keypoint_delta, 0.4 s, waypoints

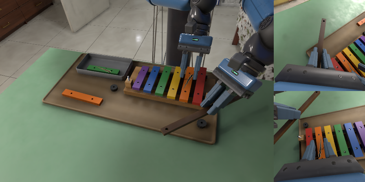R 133 425 454, -21 78 -59, -94 0 33, 30. L 160 412 312, -57 78 -27, -43 0 90, 17. Base. Camera 515, -6 73 68, 100 8 0

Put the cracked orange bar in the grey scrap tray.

R500521499500501500500501500 L500500500504500494498500506
